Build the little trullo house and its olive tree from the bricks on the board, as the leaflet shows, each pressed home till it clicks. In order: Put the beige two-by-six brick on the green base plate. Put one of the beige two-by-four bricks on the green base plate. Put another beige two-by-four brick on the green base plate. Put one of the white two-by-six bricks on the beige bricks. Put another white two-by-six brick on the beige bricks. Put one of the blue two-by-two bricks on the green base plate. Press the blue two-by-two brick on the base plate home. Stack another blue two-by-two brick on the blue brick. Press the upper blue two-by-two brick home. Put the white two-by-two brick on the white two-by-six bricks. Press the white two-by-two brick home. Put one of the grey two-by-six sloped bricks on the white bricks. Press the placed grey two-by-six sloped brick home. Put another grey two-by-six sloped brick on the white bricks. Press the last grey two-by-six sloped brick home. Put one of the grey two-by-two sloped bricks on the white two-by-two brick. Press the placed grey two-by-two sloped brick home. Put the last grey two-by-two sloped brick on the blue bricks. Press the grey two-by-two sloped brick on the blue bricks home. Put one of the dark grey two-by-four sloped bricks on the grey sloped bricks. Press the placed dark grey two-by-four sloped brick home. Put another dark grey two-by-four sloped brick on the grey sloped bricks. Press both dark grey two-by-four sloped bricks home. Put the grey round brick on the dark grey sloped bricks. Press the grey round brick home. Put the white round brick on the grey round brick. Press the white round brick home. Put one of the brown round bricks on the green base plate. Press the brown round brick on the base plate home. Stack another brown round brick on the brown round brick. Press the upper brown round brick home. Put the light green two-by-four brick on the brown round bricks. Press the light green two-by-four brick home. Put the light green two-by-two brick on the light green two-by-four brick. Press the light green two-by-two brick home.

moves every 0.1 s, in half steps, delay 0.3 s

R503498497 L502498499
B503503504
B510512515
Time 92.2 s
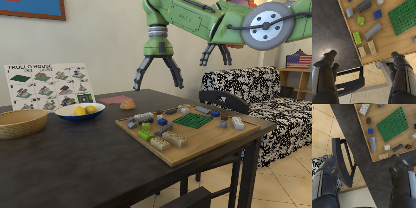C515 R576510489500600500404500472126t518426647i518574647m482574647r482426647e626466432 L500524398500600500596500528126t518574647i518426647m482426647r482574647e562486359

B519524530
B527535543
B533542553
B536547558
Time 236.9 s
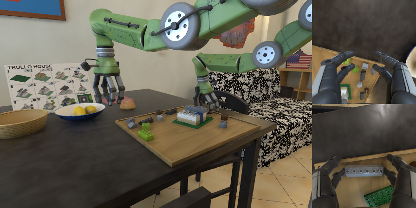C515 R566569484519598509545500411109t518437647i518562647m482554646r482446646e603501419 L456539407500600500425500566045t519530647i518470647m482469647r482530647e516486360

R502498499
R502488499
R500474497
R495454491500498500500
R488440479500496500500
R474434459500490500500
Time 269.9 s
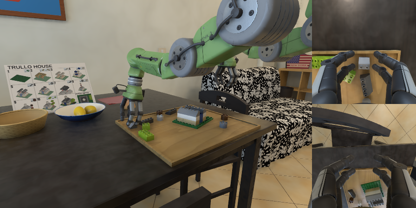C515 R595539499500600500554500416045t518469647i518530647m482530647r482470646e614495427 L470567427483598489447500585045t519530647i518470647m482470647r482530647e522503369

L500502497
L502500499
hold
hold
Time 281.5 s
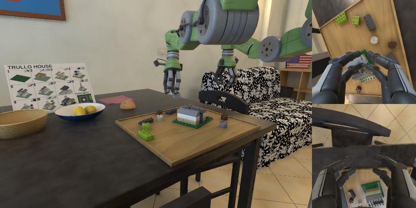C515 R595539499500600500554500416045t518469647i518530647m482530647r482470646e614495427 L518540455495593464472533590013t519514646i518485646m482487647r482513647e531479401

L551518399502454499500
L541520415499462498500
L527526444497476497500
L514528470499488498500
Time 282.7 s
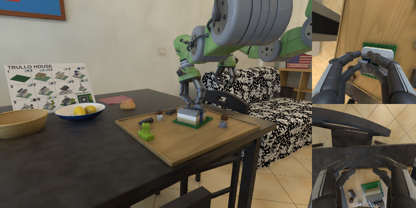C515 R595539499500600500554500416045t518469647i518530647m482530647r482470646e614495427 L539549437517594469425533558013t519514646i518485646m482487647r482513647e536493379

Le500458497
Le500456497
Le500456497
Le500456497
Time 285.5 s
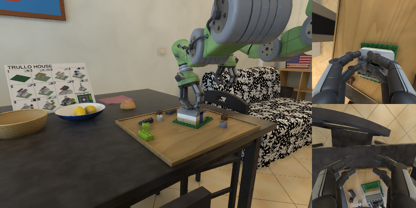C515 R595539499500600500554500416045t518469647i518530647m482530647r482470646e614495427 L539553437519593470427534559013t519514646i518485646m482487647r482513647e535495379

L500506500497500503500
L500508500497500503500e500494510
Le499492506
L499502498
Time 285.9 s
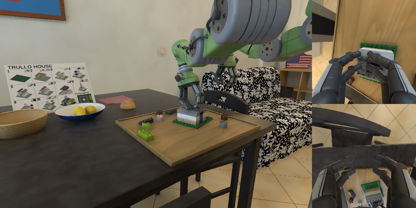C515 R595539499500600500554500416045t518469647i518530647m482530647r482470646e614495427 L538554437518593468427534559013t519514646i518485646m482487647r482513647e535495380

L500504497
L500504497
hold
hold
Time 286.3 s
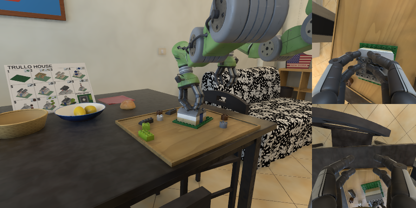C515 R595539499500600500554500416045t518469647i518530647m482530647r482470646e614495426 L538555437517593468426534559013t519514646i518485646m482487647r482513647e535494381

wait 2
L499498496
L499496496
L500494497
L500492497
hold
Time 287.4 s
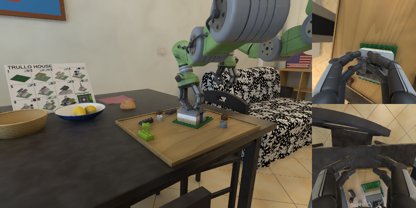C515 R595539499500600500554500416045t518469647i518530647m482530647r482470646e614495426 L538554437517593468426534559013t519514646i518485646m482487647r482513647e535493380

hold
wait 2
L502500496498502501500
L502502496
L500502497500500500500
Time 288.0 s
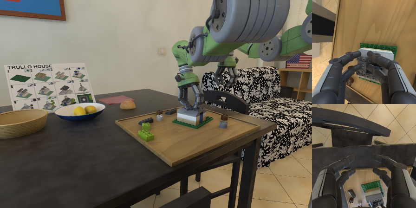C515 R595539499500600500554500416045t518469647i518530647m482530647r482470646e614495426 L538554437517593468426534559013t519514646i518485646m482487647r482513647e535493380

L499502498
L500502497
L500502497
L500502497
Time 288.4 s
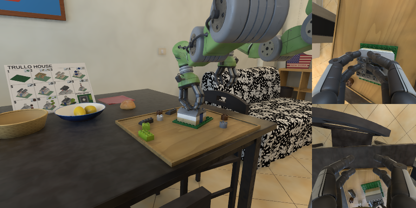C515 R595539499500600500554500416045t518469647i518530647m482530647r482470646e614495426 L539555437517593467427534559013t519514646i518485646m482487647r482513647e535493381

hold
hold
hold
Lm500501500r500500499
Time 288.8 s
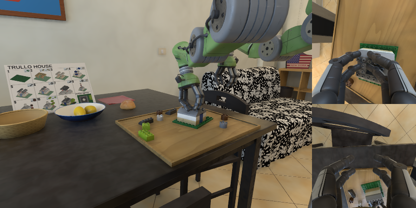C515 R595539499500600500554500416045t518469647i518530647m482530647r482470646e614495426 L539555437517593467427534559013t519514646i518485646m482487647r482513647e535494381

Lm500501500r500499500
Lt500501500i500499500m500499500r500501500
Lt500502500i500498500m500498500r500501500
Lt500503500i500497500m500497500r500502500
Lr500503500
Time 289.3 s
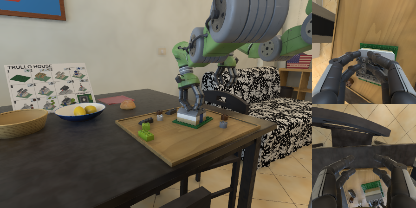C515 R595539499500600500554500416045t518469647i518530647m482530647r482470646e614495426 L539555437517593467427534559013t519514646i518485646m482486647r482514647e535494381

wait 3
Lr500502500
L499498498
Lr500503500
L500494497
L500488497
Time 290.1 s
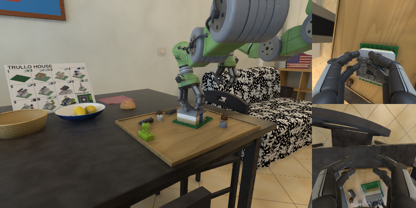C515 R595539499500600500554500416045t518469647i518530647m482530647r482470646e614495426 L539555437517593467427534559019t519517646i518482647m482483647r482516647e535494381

L500484497503500503500m500499499
L502482496505502509500
L506484495511504520500t500501500
L512490495517508530500m500499500
L515496496522510539500
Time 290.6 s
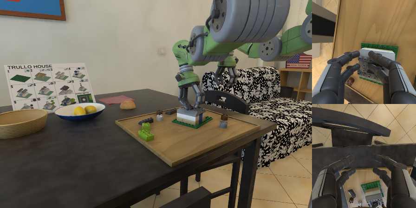C515 R595539499500600500554500416045t518469647i518530647m482530647r482470646e614495427 L539553437516593468426533559019t519517646i518482647m482483647r482518647e536493380

L516500495527510545500
L515500493528510547500
L513500494525510544500
L512502495521508535500
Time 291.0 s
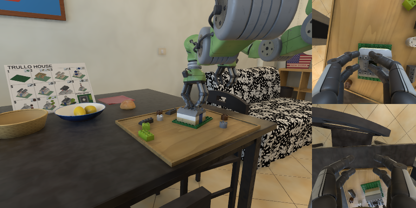C515 R595539499500600500554500416045t518469647i518530647m482530647r482470646e614495427 L540551437491598481425506566020t519518646i518482647m482482646r482519647e542497370

L507502496515506524500
L505500496507502515500
L502500496504500507500
L500500497501500502500
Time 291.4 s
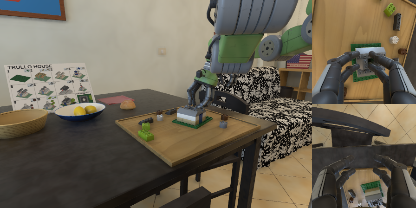C515 R595539499500600500554500416045t518469647i518530647m482530647r482470646e614495427 L542551437465594498432476569020t519518646i518482647m482482646r482519647e545501364

hold
hold
Lt500490500i500510500m500510500r500489499
hold
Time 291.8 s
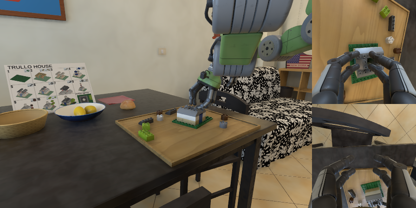C515 R595539499500600500554500416045t518469647i518530647m482530647r482470646e614495427 L543552437458591502434469569020t519518646i518482647m482482646r482519647e545502362

Lr500491500
Lr500496500
hold
hold
hold
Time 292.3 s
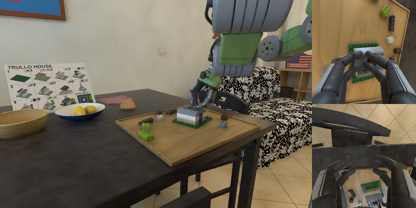C515 R595539499500600500554500416045t518469647i518530647m482530647r482470646e614495427 L543552437459591502434469569001t519509646i518491647m482491646r482509647e545501362

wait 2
L497504500
L496508501500502500500
L497508500
L499510498
L499516498
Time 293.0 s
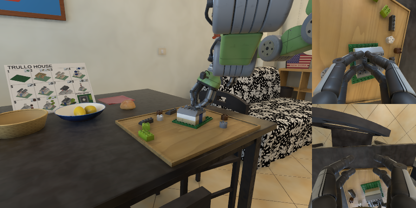C515 R595539499500600500554500416045t518469647i518530647m482530647r482470646e614495427 L542552437459591502434469569000t519508646i518492646m482492646r482508647e545502362

L497522497m500499502
L499526496m500497503r500497499
L499530496m500496504r500494498
L497530497m500494504r500491498
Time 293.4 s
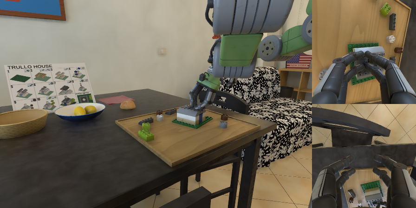C515 R595538499500600500554500416045t518469647i518530647m482530647r482470646e614495427 L542554437459591503435468569000t519508646i518492646m482494645r482511647e545503362

Lm500493505r500487497
L493520498m500491505
L493512498
L493504495
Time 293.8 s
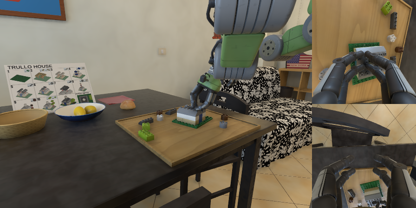C515 R595538498500600500554500416045t518469647i518530647m482530647r482470646e614495427 L543555437459591504435467569000t519508646i518492646m482495645r482512647e545503362

L495494494
L496480495m500499500r500499498
L499468496m500503497r500501498
L499462496m500504497r500505500
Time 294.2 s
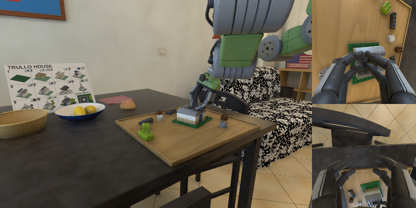C515 R595539499500600500554500416045t518469647i518530647m482530647r482470646e614495427 L542554437459591503435469569000t519508646i518492646m482490648r482506647e545503362

L499466496m500502499r500503501
L500476497
L502486499
hold
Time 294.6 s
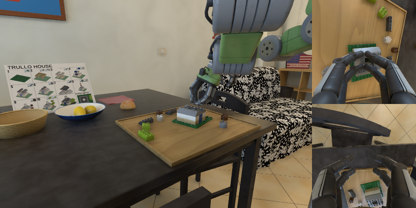C515 R595538499500600500554500416045t518469647i518530647m482530647r482470646e614495427 L542547437459591502435469569000t519508646i518492646m482492646r482507646e545500362

L499498498
hold
hold
hold
L498490501500496500500t500506500i500494500m500494500r500506500
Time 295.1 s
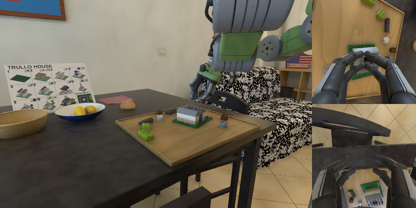C515 R595539499500600500554500416045t518469647i518530647m482530647r482470646e614495427 L542545437459591502435469569000t519508646i518492646m482492646r482508646e545499363

L497482505499490498500t500512500i500488500m500488500r500511500
L490478513499480496500t500516500i500483500m500483500r500516500
L485480523499470496500t500518500i500481500m500481500r500519500
L483484532498458494500t500518500i500481500m500481500r500520500
L478490539497450490500t500518500i500481500m500481500r500520500
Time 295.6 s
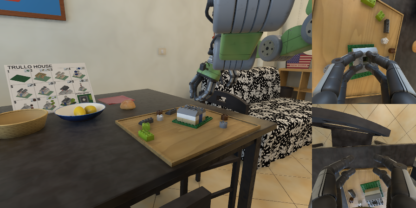C515 R595539499500600500554500416045t518469647i518530647m482530647r482470646e614495427 L542543438459591500433469567009t519513646i518488646m482488646r482512646e546497364

Re500502500 L475494542498444488500t500517500i500482500m500482500r500518500e488460574
Re498504501 L473496543501442489500t500511500e483454571
L475500542501442489500e479466566
L473504540504444489500e474478563
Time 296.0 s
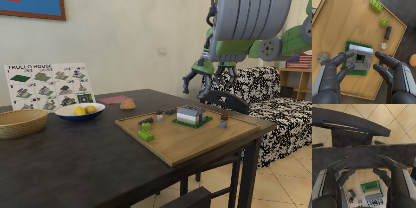C515 R595539499500600500554500416045t518469647i518530647m482530647r482470646e614495427 L538540445467593485412475541059t519538647i518464647m482463647r482537647e545490381

L473506540504444489500e470482555
Re498490501 L475508542507444489500
L475512542507442489500
L473514540508442491500
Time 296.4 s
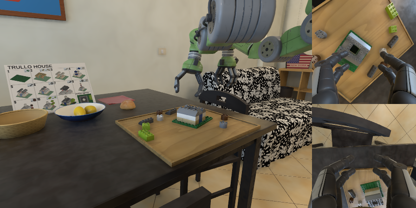C515 R595539499500600500554500416045t518469647i518530647m482530647r482470646e614495427 L533541453481595475402482506076t519546647i518454647m482454647r482546647e542484391

L473520540510444490500
L475524539511446491500
L475528536511448494500
L477532532511452494500
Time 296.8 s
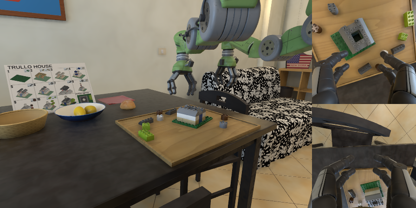C515 R595539499500600500554500416045t518469647i518530647m482530647r482470646e614494426 L528544464501597474409490459076t519546647i518454647m482454646r482546647e533485403

L482538525510460497500
L487540519509470498500
L493538511507482499500
L498532504504490499500
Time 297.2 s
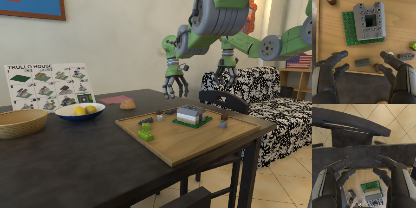C515 R595539499500600500554500416045t518469647i518530647m482530647r482470646e614494426 L524549471513597481427496432076t519546647i518454647m482454646r482546647e528489406

L499526498
L499516498503500500500
L500510497
L502506496
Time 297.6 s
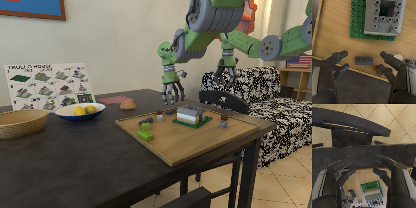C515 R595539499500600500554500416045t518469647i518530647m482530647r482470646e614494426 L522557474517598486439499421076t519546647i518454647m482454646r482546647e526491407

L502502496
L500500497
hold
hold
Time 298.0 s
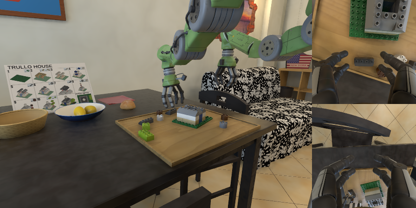C515 R595539499500600500554500416045t518469647i518530647m482530647r482470646e614494426 L522560474517598487439500421076t519546647i518454647m482454646r482546647e527492407

hold
hold
L499498496
hold
L499498496
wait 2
L499506496
L499516496500502500500
L499524496
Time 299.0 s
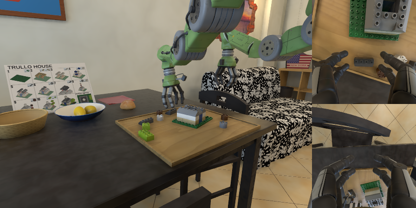C515 R595539499500600500554500416045t518469647i518530647m482530647r482470646e614494426 L522560474517598487439500421076t519546647i518454647m482454646r482546647e526492406

L500526497
L500524497
L500520497
L499516496
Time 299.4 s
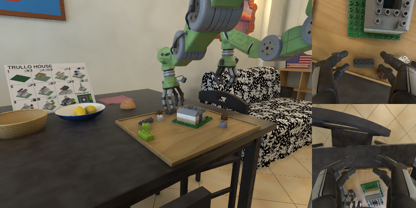C515 R595539499500600500554500416045t518469647i518530647m482530647r482470646e614494426 L522565474516598487438500421076t519546647i518454647m482454646r482546647e526492407

L499508498
L499504496
L499502496
hold
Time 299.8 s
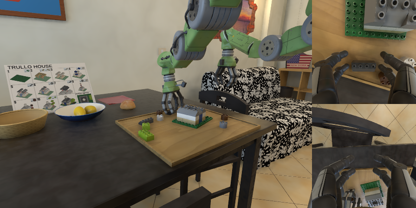C515 R595539499500600500554500416045t518469647i518530647m482530647r482470646e614494426 L522569474516598487438500421076t519546647i518454647m482454646r482546647e526492408

hold
hold
Lt500501500i500499500m500510500r500490500
hold
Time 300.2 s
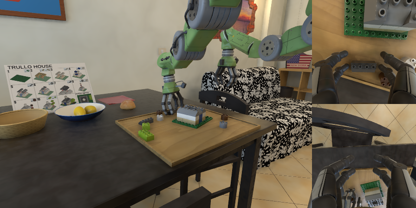C515 R595539499500600500554500416045t518469647i518530647m482530647r482470646e614494426 L522569474516598487438500421076t519546647i518454647m482454646r482546647e526492408

hold
Lt500501500i500499500
Lm500505500r500495500
Lm500507500r500493500
Lm500509500r500491500
Lm500511499r500489499
Lm500512499r500488498
Lm500513498r500486497
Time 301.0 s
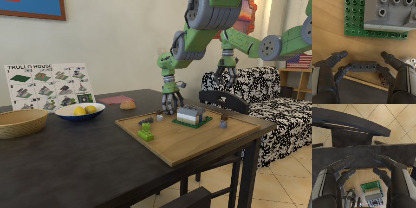C515 R595539499500600500554500416045t518469647i518530647m482530647r482470646e614494426 L522569474516598487438500421079t519547647i518453647m482462647r482538647e526492408

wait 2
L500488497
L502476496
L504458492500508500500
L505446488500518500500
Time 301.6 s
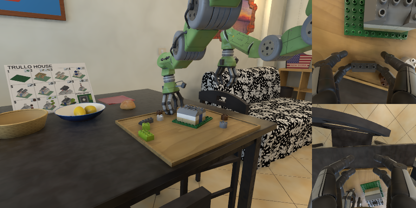C515 R595539499500600500554500416045t518469647i518530647m482530647r482470646e614494426 L522569474516598487438500421079t519547647i518453647m482462647r482537647e526492408

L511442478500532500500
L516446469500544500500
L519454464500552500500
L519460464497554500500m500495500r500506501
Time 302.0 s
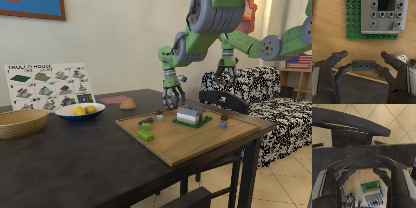C515 R595539499500600500554500416045t518469647i518530647m482530647r482470646e614494426 L522560473515598486432500427079t519548647i518453647m482462647r482537647e527493406

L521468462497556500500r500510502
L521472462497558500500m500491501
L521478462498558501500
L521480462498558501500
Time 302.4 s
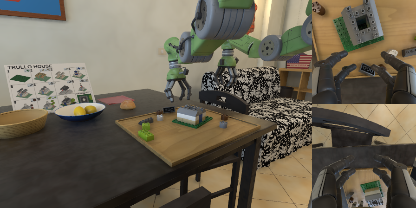C515 R595539499500600500554500416045t518469647i518530647m482530647r482470646e614494426 L526551466509598482410500457079t519548647i518453647m482471646r482529645e531494401

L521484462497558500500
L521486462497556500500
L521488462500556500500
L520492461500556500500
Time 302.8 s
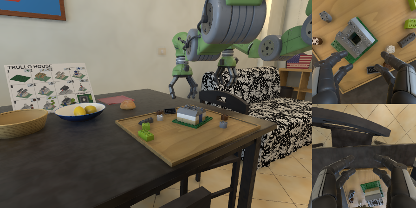C515 R595539499500600500554500416045t518469647i518530647m482530647r482470646e614494426 L530547458500598480400500497079t519548647i518453647m482465646r482536646e535493394

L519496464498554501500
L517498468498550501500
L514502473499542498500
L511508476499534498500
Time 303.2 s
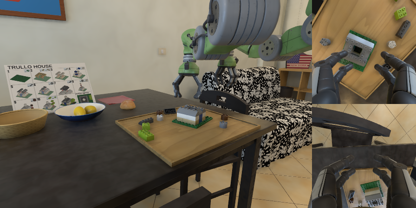C515 R595539499500600500554500416045t518469647i518530647m482530647r482470646e614494426 L535545450491598482409499542079t519548647i518453647m482465646r482536647e540492384

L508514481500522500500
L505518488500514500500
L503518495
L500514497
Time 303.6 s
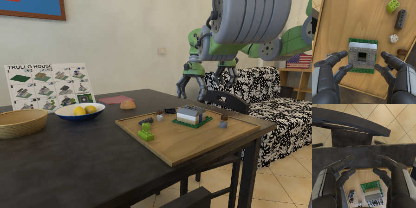C515 R595539499500600500554500416045t518469647i518530647m482530647r482470646e614494426 L537546446488598485422500563079t519548647i518453647m482464646r482536647e541493379

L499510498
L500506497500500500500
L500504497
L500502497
